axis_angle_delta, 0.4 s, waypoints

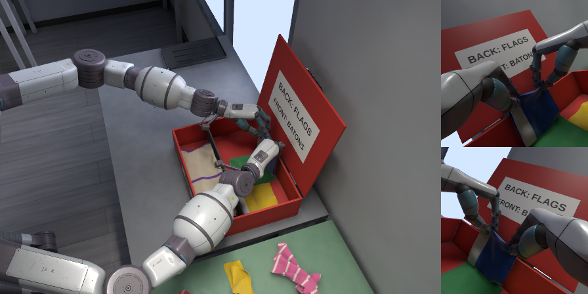R 1050 -65 160, 54 37 -75, 71 28 65, 1, tips 22 44 155, 30 65 156, 6 66 155. L 1054 31 165, 54 -38 -75, -71 28 -65, 0, tips 23 -46 154, 30 -66 156, 6 -62 155. Base. Camera 601 -808 1254, 20 59 -78, 95 -32 0

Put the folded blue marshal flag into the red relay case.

right position: -7.0 0.1 -6.9; rotation: -0.35 0.93 0.01 25.4; gripper: 0.0; thumb: 0.0 1.6 -0.4; index: 0.0 -1.1 -0.4; middle: 0.0 -0.4 -0.2
left position: -7.0 0.1 -6.9; rotation: 0.37 0.93 0.00 25.4; thumb: 0.0 -1.2 -0.3; index: -0.1 1.1 -0.4; middle: 0.0 0.4 -0.2
base: 0.0 0.0 0.0
